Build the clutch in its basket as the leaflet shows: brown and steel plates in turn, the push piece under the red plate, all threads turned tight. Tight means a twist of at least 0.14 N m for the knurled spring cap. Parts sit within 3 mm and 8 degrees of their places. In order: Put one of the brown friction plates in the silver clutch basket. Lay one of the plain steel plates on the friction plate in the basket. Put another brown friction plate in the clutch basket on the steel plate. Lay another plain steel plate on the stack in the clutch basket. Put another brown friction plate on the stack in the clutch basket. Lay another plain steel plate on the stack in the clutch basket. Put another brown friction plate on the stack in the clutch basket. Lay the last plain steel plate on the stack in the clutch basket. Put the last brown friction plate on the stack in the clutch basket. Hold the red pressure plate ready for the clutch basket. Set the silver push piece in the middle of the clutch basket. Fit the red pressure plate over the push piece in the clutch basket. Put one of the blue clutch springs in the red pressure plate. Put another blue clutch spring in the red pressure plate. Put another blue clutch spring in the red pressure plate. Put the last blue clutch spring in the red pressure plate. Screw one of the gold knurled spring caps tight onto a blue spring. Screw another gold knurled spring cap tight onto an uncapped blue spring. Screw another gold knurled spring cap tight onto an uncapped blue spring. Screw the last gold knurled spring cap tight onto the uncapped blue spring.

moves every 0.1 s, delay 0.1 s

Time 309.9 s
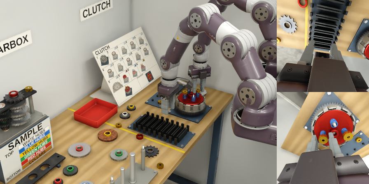C529 R572725653501600500407501463032e591602639 L531720602501600499554500584045e557606572

R501499499500481501500
hold
R501499499500500500468
hold
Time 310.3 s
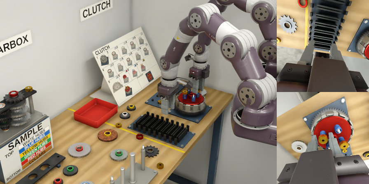C529 R572725653500600500428500431032e592602639 L531720602501600499554500584045e557606572

hold
hold
R501499499500501500500
R501499499500517500500
R501499499500539500500
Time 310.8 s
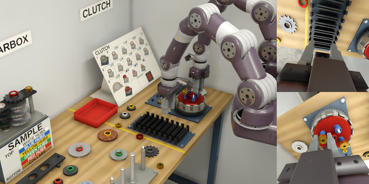C529 R572725653501600500427501432024e591602639 L531720602501600499554500584045e557606572

R501499499500553500500
R501499499500557500500
R501499499500557500500
R501499499500557500500
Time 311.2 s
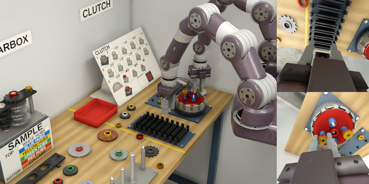C529 R572725653501600500400501492024e592602639 L531720602501600499554500584045e557606572

R501499499500557500500
R501499499500557500500
R501499499500557500500
R501499499500557499500
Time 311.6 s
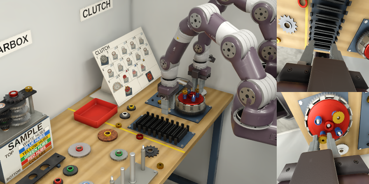C529 R572725653500600499426501568024e592602639 L531720602501600499554500584045e557606572

R501499499500557499500
R501499499500557500500
R501499499500557500500
R501499499500557500500
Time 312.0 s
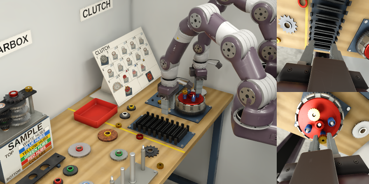C529 R572725653501600500500500600024e591602639 L531720602501600499554500584045e557606572

R501499499500557500500
R501500499500557500500
R501500499500557500500
R501500499500558500500
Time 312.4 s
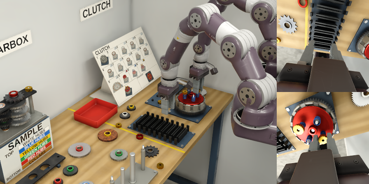C529 R572725653501600500573500568024e591602639 L531720602501600499554500584045e557606572

R501500499500557500500
R501500499500557500500
R501500499500557500500e502502498 Le500501501
R501500499500557500500
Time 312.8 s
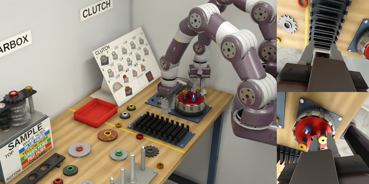C529 R572725653501600500600499492024e591602639 L531720602501600499554500584045e557606572

R501500499500558500500
R501500499500557500500
R501500499500557500500
R501500499500557500500
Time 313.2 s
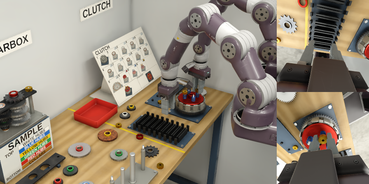C529 R572725653501600500561500421024e592603639 L531720602501600499554500584045e557606572

R501500499500557500500
R501500499500556500500
R501500499500541500500
R501500499500519500500
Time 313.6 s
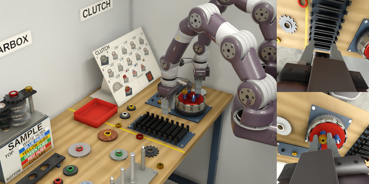C529 R572725653501600500484500401024e592603639 L531720602501600499554500584045e557606572

hold
hold
R501500499500500500510
R501500499500500500508
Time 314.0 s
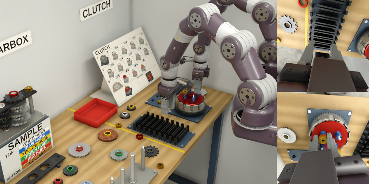C529 R572725653501600500468500405024e592603639 L531720602501600499554500584045e557606572

hold
hold
R500499499500493500500
R500498499500472500500
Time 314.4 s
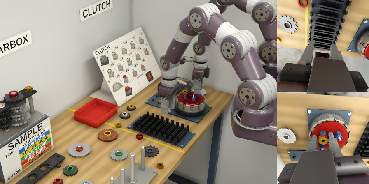C529 R572726653501600500467500405032e592603639 L531720602501600499554500584045e557606572

R501498499500453500500
R501499499500444500500
R501499499500443500500
R500499499500443500500
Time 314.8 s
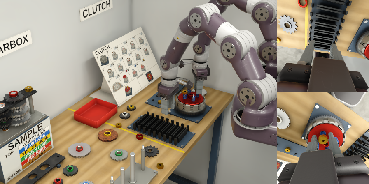C529 R572725653501600500523500403032e592603639 L531720602501600499554500584045e557606572

R500499499500443500500
R501499499500443500500
R501499499500443500500
R501499499499443500500
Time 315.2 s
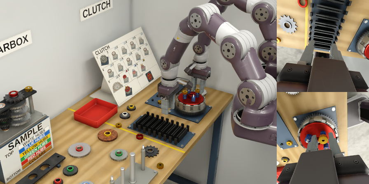C529 R572725653501600500587499451032e592603639 L531720602501600499554500584045e557606572

R501499499499443500500
R500499499500443500500
R500499499500443500500
R501499499500443500500
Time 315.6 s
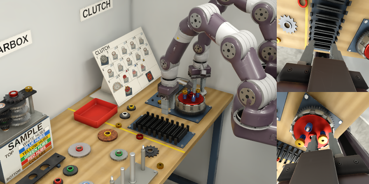C529 R572725653501600500595499531032e592603639 L531720602501600499554500584045e557606572

R501499499500443500500
R501499499500443500500
R500499499500443500500
R500499499500442500500
